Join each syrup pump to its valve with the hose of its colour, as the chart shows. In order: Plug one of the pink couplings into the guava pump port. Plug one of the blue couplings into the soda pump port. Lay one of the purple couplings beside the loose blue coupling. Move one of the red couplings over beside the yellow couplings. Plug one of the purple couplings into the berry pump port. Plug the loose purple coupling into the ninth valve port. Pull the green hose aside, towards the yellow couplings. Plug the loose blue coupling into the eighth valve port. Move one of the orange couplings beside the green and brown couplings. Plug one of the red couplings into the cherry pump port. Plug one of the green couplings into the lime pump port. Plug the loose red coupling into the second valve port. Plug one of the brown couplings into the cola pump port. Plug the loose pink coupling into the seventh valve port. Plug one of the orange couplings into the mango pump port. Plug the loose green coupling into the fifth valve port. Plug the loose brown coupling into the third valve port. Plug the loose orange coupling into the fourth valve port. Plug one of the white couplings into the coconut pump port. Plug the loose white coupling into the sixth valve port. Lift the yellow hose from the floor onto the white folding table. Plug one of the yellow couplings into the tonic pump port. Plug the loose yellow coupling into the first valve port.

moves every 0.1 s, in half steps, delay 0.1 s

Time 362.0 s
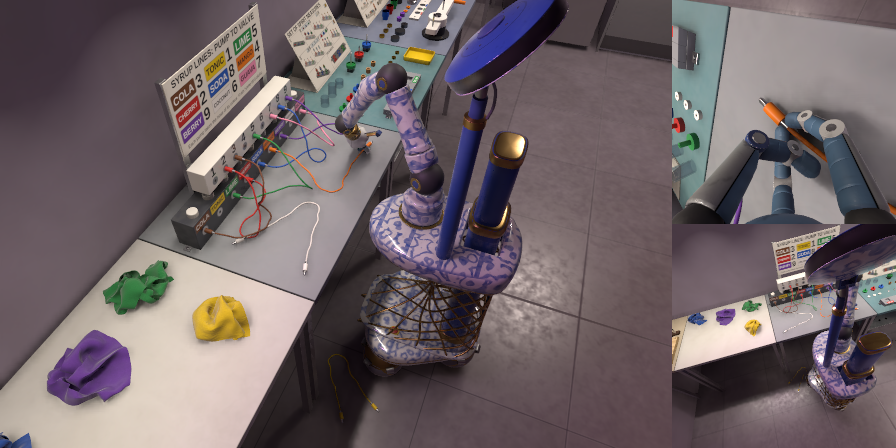C548 R529830653535581548453559434017t500527600i510505646m490503646e544715591

R492446488501490501500
R483436474501482501500
R473434461504472501500
R464442445506460503500
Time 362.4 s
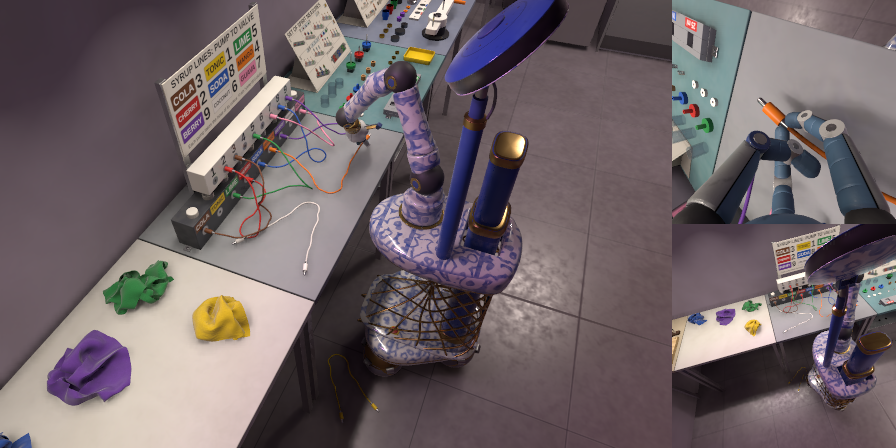C548 R526818649529581552459559431017t500527600i510505646m490503646e549709583

R455456431504450504500
R451470424496444507500
R449482425485442508500
R449484428479444508500
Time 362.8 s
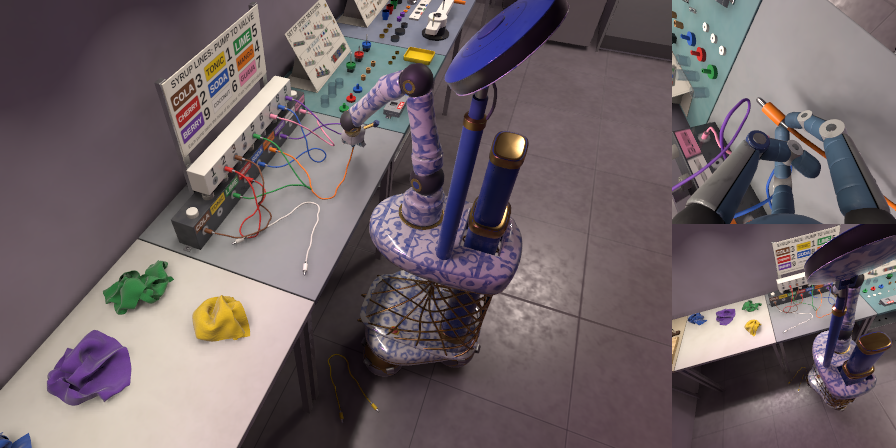C548 R514809633501582557489557419017t500527600i510505646m490503646e562701564

R451482432478446506500
R450476434483446506500
R444472437490448507500
R435470437502450510500
